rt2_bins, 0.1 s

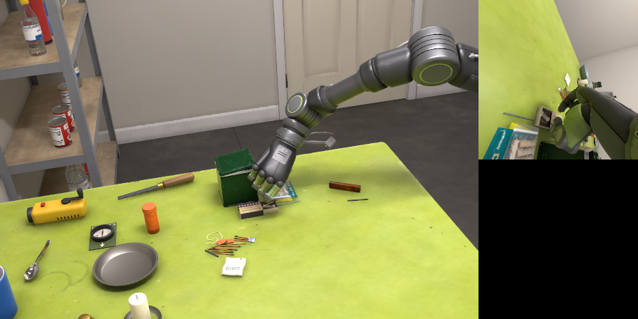R 416 -604 41, 13 -43 -89, 96 29 0, 6, tips 19 36 97, 21 66 97, 7 50 70, -12 46 64, -26 44 58. Camera 1298 19 764, -68 -54 -50, -58 81 -9

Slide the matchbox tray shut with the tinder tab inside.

0 128 128 131 128 128 128 237 128 128 128 128 128 128 128 128 128 128 128 128 128 128 128
